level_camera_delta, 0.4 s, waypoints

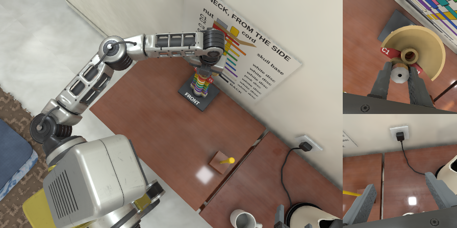R 351 760 -129, 39 73 56, 82 0 -57, 80. L 120 851 356, 0 100 0, 95 0 -31, 27. Base. Camera 1117, 0 97 23, 100 0 0

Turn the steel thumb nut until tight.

R500501499 L501499501500592500494
